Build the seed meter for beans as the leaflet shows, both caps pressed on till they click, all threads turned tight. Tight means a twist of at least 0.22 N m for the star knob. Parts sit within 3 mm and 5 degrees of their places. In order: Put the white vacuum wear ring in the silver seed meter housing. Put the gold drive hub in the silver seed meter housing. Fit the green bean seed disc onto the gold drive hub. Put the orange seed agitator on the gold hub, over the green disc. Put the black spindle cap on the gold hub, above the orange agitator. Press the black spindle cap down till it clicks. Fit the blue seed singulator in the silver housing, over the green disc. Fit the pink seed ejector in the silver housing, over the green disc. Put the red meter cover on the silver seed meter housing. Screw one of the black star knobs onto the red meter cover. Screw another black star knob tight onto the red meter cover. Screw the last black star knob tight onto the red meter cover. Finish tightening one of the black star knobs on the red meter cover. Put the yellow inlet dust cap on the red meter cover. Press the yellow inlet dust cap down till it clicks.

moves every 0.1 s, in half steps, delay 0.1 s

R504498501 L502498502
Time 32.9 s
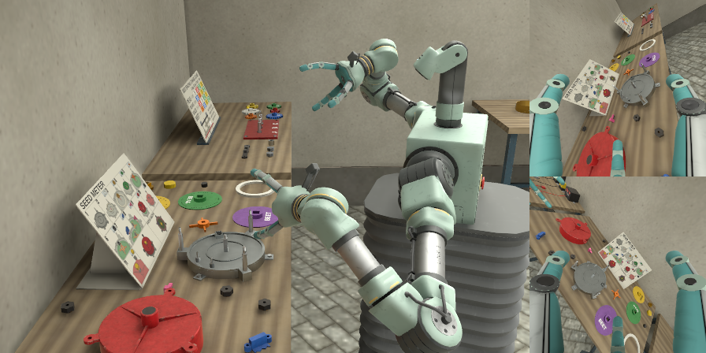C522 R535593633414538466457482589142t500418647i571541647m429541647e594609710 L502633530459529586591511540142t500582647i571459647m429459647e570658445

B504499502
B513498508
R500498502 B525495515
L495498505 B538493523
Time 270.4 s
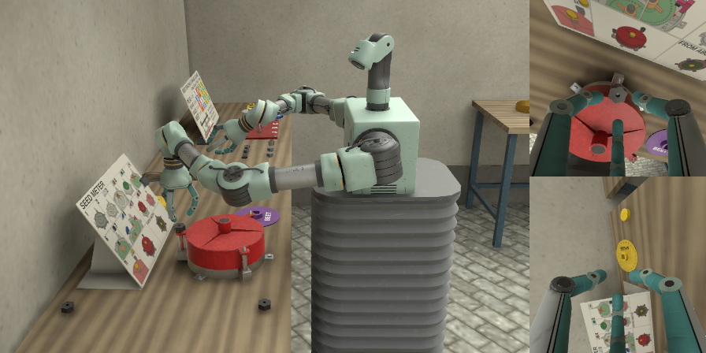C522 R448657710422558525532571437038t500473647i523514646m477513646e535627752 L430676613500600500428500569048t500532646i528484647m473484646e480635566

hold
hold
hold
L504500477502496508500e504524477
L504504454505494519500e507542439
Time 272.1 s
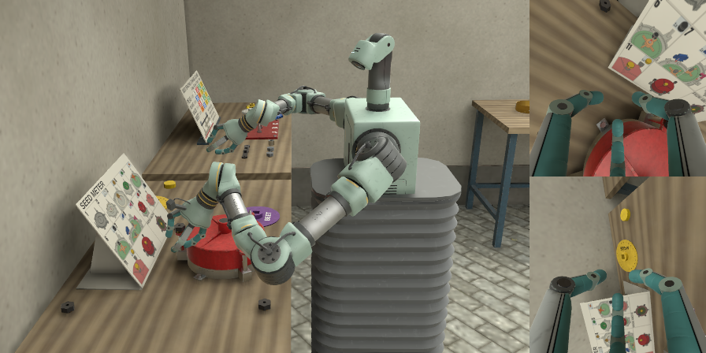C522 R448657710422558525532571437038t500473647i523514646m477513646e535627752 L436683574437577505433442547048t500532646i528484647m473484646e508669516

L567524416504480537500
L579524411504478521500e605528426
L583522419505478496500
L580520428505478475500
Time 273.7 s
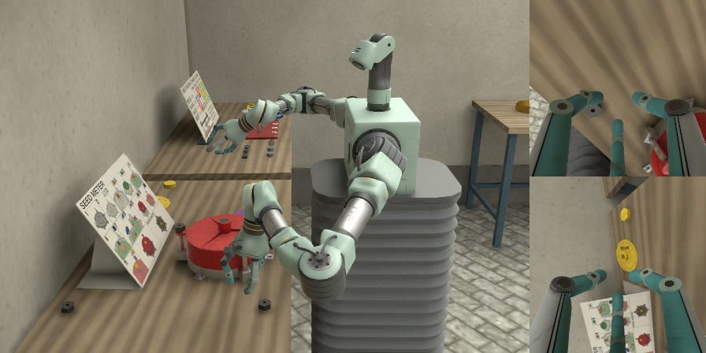C522 R448657710422558525532571437038t500473647i523514646m477513646e535627752 L485697545485599497402486510048t500532646i528484647m473484646e529653487

L558508496506492473500e512494491
hold
hold
hold
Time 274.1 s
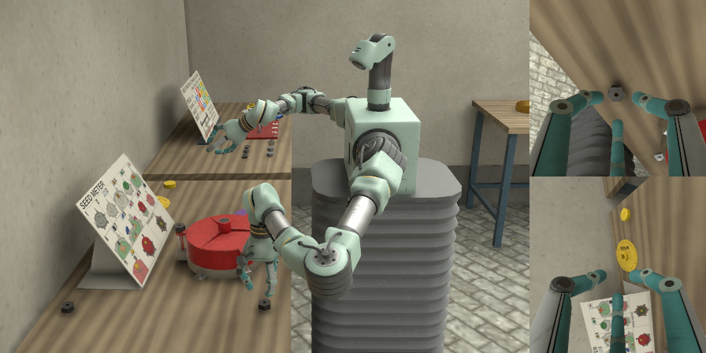C522 R448657710422558525532571437038t500473647i523514646m477513646e535627752 L494698545499600500400499505048t500532646i528484647m473484646e531652486

hold
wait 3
L499498502
hold
hold
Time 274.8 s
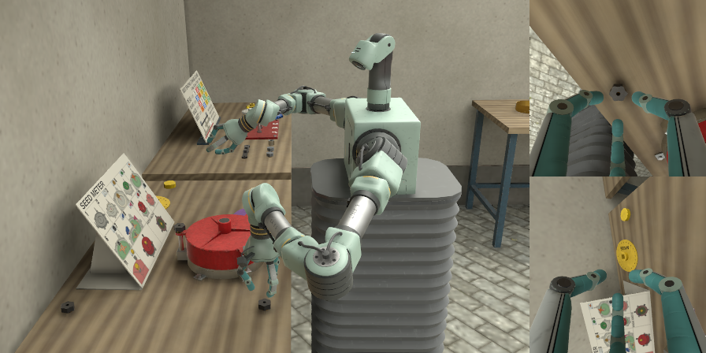C522 R448657710422558525532571437038t500473647i523514646m477513646e535627752 L494698545500600500400500505048t500532646i528484647m473484646e530652486

hold
hold
L502518501
L503536502500498500500
L503556502
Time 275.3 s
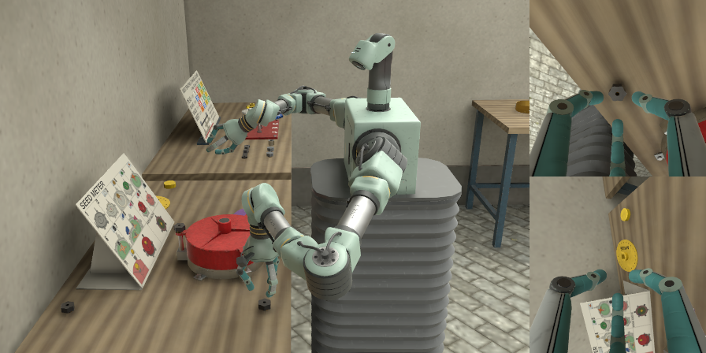C522 R448657710422558525532571437038t500473647i523514646m477513646e535627752 L494699545500600500400500505048t500532646i528484647m473484646e531653486

L503564502
L503558502
L503546499
L503528499
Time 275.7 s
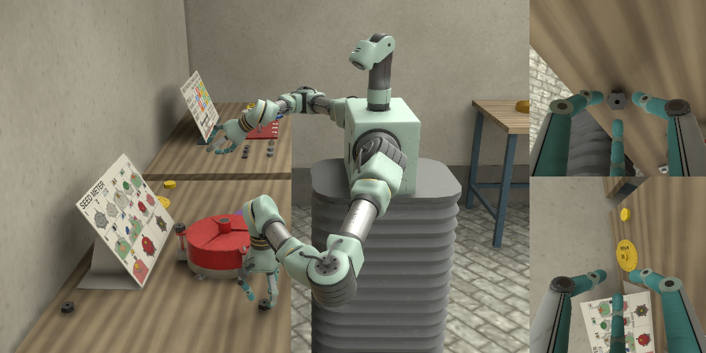C522 R448657710422558525532571437038t500473647i523514646m477513646e535627752 L495708545500600500400500504048t500532646i528484647m473484646e533659487

hold
hold
Lt500496500i496502500m503502500
Lt500488500i489506500m510506500
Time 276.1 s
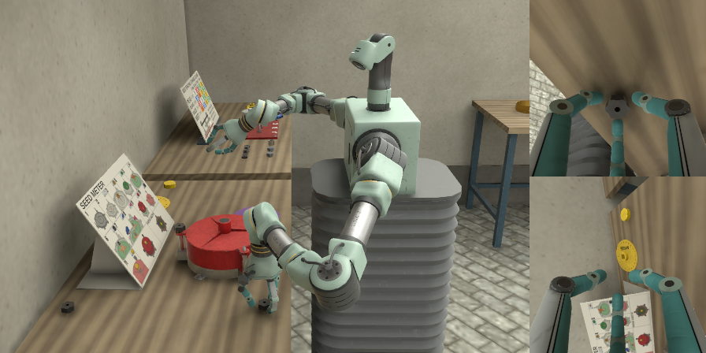C522 R448657710422558525532571437038t500473647i523514646m477513646e535627752 L495711545500600500400500504048t500532646i528484647m473484646e534660488

Li489506500
Lt500488500i489506500m510506500
Lt500498499i496502498m503502499
Lt500487493i482511489m517510490
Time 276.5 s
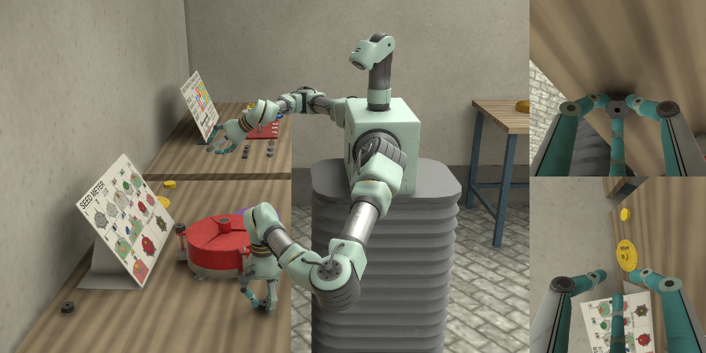C522 R448657710422558525532571437038t500473647i523514646m477513646e535627752 L494711545500600500400500504028t500521647i519489648m481489647e534660488

Lt500476485i470518477m530517478
Lt500478488i473516481m527515482
Lm526514483
Li474516482
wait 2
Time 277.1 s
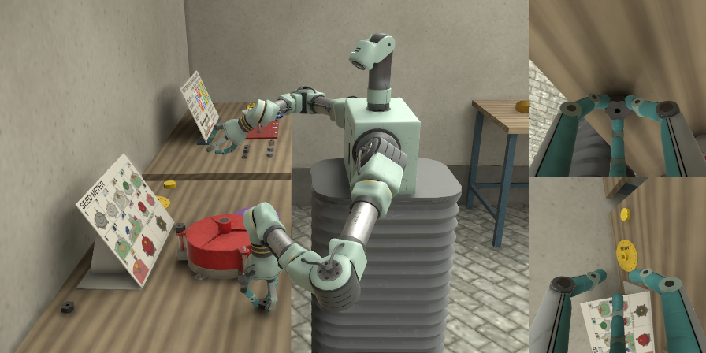C522 R448657710422558525532571437038t500473647i523514646m477513646e535627752 L495711545500600500400500504025t500520646i518490646m482490646e534660488

L502474501500494500500
L502452501500486500500
L500438500502462501500
L497438501500438500500
L495444501500418500500
